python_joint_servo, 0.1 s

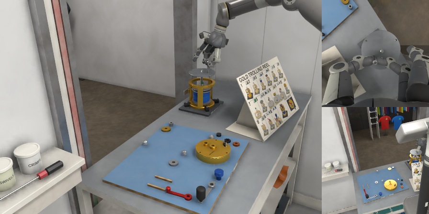R joints 29 55 6 53 -8 76 -14, 777 -267 1044, 24 21 -95, 78 -63 6, 6, tips 0 -17 157, 30 94 176, 0 12 160, -30 95 177. Torso joints 819. Base. Camera 105 1147 1522, 52 -75 -41, -83 -55 -4
arm.servo_j([0.507, 0.965, 0.099, 0.930, -0.135, 1.330, -0.253])
arm.gripper.move(0.006)
arm.move_thumb(0.000, -0.017, 0.157)
arm.move_index(0.030, 0.094, 0.176)
arm.move_middle(0.000, 0.012, 0.160)
arm.move_ring(-0.030, 0.095, 0.177)
torso.move(0.819)
base.move(0.000, 0.000, 0.000)

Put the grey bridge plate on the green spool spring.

arm.servo_j([0.510, 0.969, 0.102, 0.949, -0.124, 1.298, -0.250])
arm.gripper.move(0.000)
arm.move_thumb(0.000, -0.008, 0.153)
arm.move_middle(0.000, -0.007, 0.148)
